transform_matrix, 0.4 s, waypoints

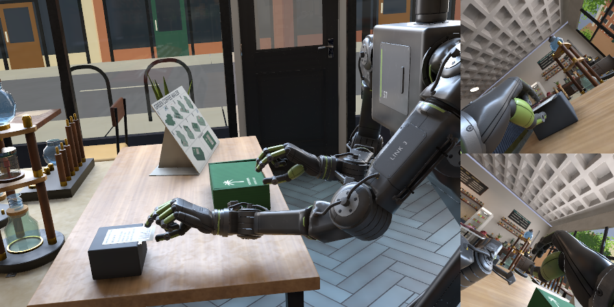R 392 -69 944, 91 -5 -41, 41 -3 91, 23, tips 15 28 125, 24 66 126, 6 66 125, -10 40 66, -21 40 59. L 664 16 859, 88 -1 -48, -48 1 -88, 14, tips 15 -26 125, 15 -67 126, 6 -44 75, -10 -40 66, -22 -39 60. Base. Camera 508 992 1329, -3 -96 -29, -100 6 -7
right matrix: 0.059 0.406 0.912 0.392 0.998 -0.033 -0.049 -0.069 0.010 0.913 -0.407 0.944; gripper: 0.023; thumb: 0.015 0.028 0.125; index: 0.024 0.066 0.126; middle: 0.006 0.066 0.125; ring: -0.010 0.040 0.066; little: -0.021 0.040 0.059
left matrix: -0.011 -0.483 0.875 0.664 -1.000 0.005 -0.010 0.016 0.000 -0.875 -0.483 0.859; gripper: 0.014; thumb: 0.015 -0.026 0.125; index: 0.015 -0.067 0.126; middle: 0.006 -0.044 0.075; ring: -0.010 -0.040 0.066; little: -0.022 -0.039 0.060
base: 0.000 0.000 0.000

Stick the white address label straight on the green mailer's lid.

right matrix: 0.058 0.406 0.912 0.391 0.998 -0.031 -0.050 -0.069 0.008 0.913 -0.407 0.944; ring: -0.010 0.040 0.065; little: -0.022 0.040 0.058
left matrix: -0.011 -0.484 0.875 0.671 -1.000 0.005 -0.011 0.016 0.001 -0.875 -0.484 0.860
